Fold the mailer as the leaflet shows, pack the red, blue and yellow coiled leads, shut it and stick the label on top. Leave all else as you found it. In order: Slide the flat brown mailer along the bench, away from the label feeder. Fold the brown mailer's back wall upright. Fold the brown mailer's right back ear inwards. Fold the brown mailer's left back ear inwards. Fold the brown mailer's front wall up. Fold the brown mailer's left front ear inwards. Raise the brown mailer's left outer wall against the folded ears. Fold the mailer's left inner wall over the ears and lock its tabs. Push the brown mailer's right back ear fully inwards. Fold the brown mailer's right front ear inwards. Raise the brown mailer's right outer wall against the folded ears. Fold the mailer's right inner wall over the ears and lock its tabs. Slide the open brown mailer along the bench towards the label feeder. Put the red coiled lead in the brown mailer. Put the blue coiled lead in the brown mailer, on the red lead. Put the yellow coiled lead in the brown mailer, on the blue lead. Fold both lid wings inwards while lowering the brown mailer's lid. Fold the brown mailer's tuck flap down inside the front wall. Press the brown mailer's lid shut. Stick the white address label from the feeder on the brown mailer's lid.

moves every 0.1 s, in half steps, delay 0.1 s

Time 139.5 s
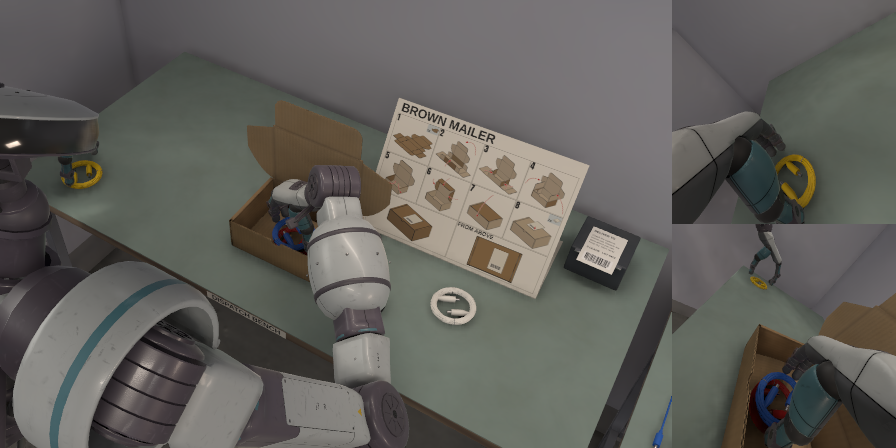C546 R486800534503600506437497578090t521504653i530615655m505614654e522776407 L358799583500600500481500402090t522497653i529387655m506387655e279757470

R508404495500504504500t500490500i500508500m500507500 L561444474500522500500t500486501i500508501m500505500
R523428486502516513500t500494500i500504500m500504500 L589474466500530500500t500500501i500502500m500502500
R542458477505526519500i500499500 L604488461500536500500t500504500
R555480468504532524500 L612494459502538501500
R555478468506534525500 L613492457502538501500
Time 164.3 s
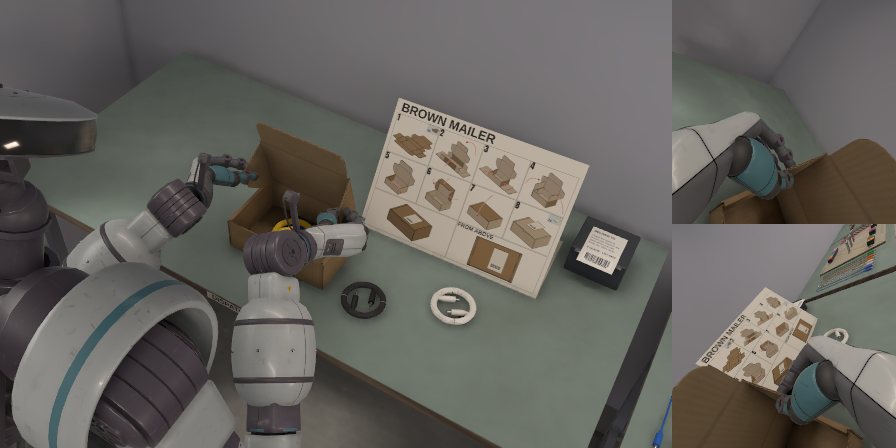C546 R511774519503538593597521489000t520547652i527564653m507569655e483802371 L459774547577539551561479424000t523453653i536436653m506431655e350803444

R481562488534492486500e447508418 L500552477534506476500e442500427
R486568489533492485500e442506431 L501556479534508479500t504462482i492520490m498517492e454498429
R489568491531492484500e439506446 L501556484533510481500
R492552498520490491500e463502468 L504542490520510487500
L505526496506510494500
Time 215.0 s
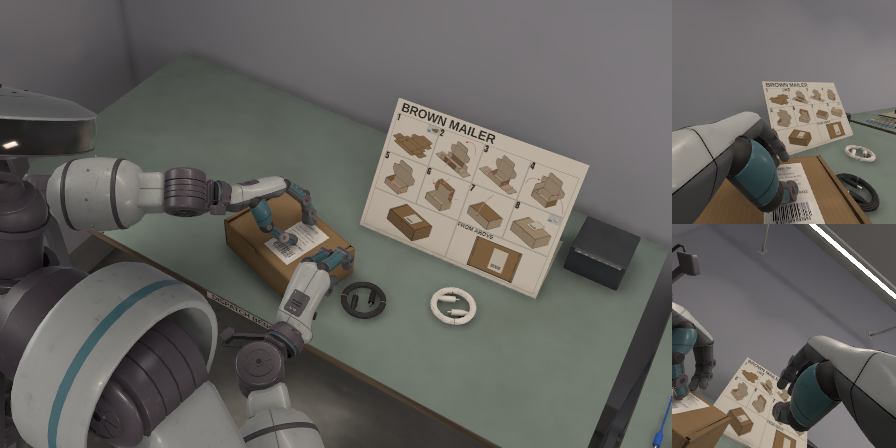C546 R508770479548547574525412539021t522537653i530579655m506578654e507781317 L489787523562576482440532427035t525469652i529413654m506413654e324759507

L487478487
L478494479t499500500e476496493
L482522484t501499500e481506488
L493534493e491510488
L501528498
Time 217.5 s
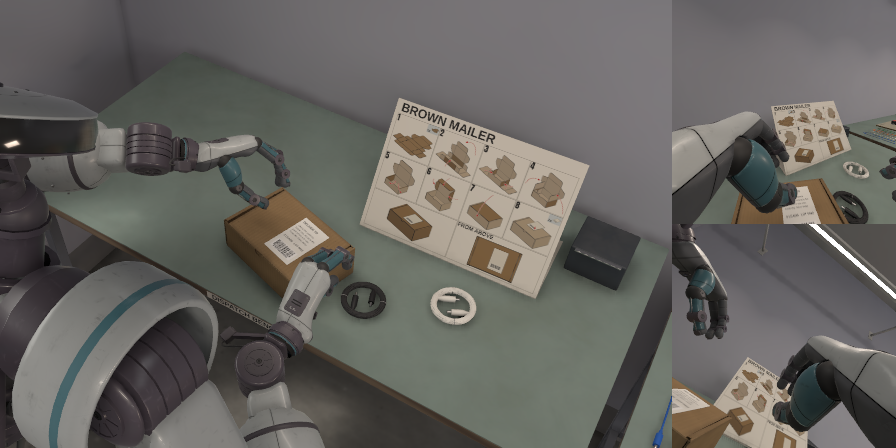C546 R508770479548547574525412539021t522537653i530579655m506578654e507781318 L475758522562577483440532427038t521471653i529413654m506413654e311742513

hold
hold
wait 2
R499500497
R498500496
hold
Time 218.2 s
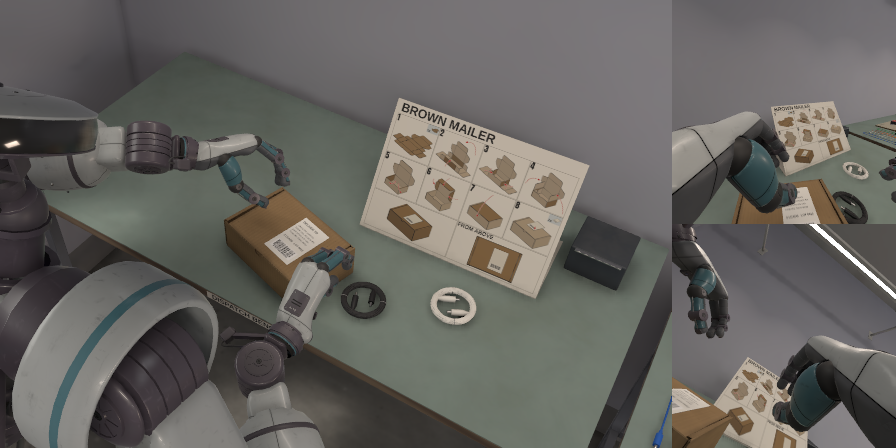C546 R508770479548547574525412539021t522537653i530579655m506578654e507781317 L475759522562577482440532427038t521471653i529413654m506413654e311742513

hold
hold
hold
hold
hold
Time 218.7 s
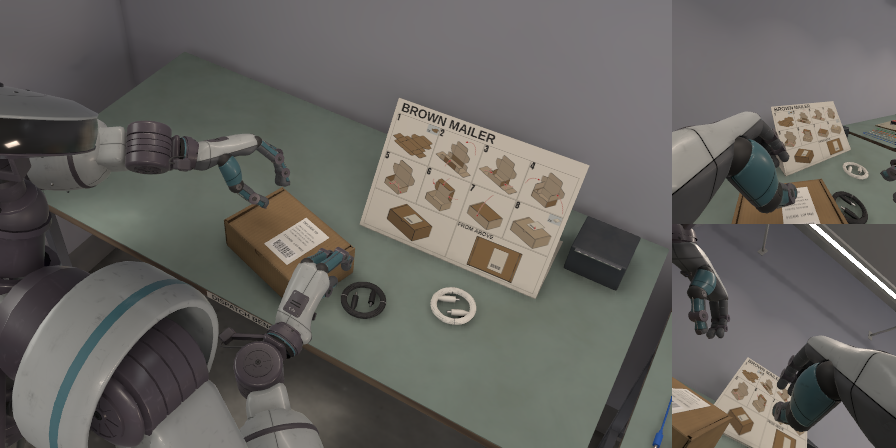C546 R507770479548547574525412539021t522537653i530579655m506578654e507781317 L475759522562577483440532427038t521471653i529413654m506413654e311742513

hold
hold
hold
hold
hold
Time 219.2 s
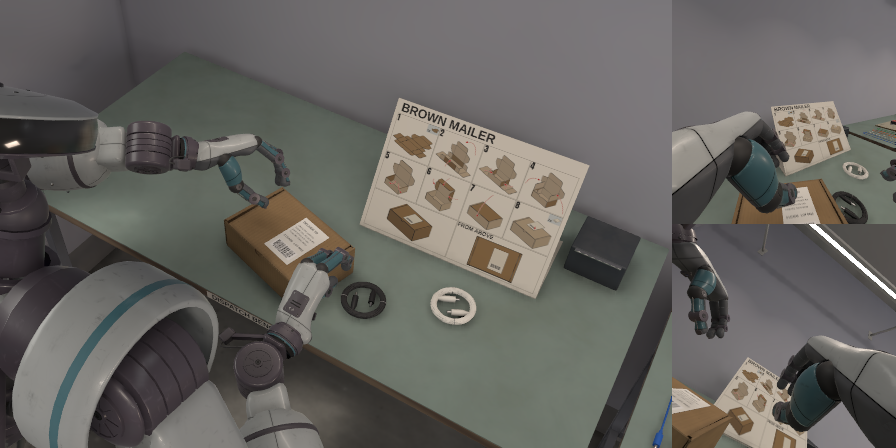C546 R507770479548547574525412539021t522537653i530579655m506578654e507781317 L475759522562577482440532427038t521471653i529413654m506413654e311742513

done
